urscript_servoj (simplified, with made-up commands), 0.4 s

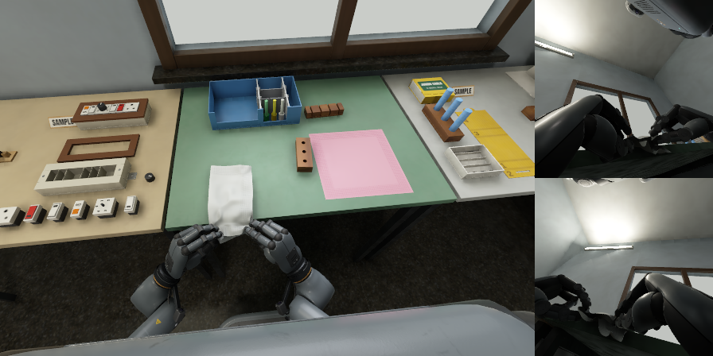R joints -22 20 -47 91 2 58 2, 358 11 790, 70 70 -11, 15 1 99, 0, tips 15 38 125, 24 50 125, 6 50 125, -13 42 60. L joints -20 31 -38 86 -4 72 29, 351 101 782, 50 -86 -10, -20 -1 -98, 8, tips 17 -34 124, 25 -58 125, 6 -59 125, -13 -40 67. Torso joints 619. Base. Camera 121 -7 1362, 56 -5 -83, -9 -100 0
right: servoj([-0.3823, 0.3461, -0.8244, 1.5951, 0.0325, 1.0205, 0.0416])
right: rq_move(255)
right: set_thumb([0.015, 0.038, 0.125])
right: set_index([0.024, 0.050, 0.125])
right: set_middle([0.006, 0.050, 0.125])
right: set_ring([-0.013, 0.042, 0.060])
left: servoj([-0.3457, 0.5434, -0.6557, 1.4996, -0.0695, 1.2525, 0.5123])
left: rq_move(234)
left: set_thumb([0.017, -0.034, 0.124])
left: set_index([0.025, -0.058, 0.125])
left: set_middle([0.006, -0.059, 0.125])
left: set_ring([-0.013, -0.040, 0.067])
set_torso([0.619])
set_base([0.000, 0.000, 0.0000])

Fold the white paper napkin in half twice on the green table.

right: set_thumb([0.017, 0.050, 0.121])
right: set_index([0.023, 0.046, 0.124])
right: set_middle([0.006, 0.046, 0.123])
right: set_ring([-0.013, 0.041, 0.060])
left: servoj([-0.3427, 0.5408, -0.6576, 1.4965, -0.0702, 1.2506, 0.5111])
left: rq_move(253)
left: set_thumb([0.017, -0.039, 0.123])
left: set_index([0.024, -0.055, 0.124])
left: set_middle([0.006, -0.055, 0.124])
left: set_ring([-0.013, -0.041, 0.066])
set_base([0.000, 0.000, 0.0003])
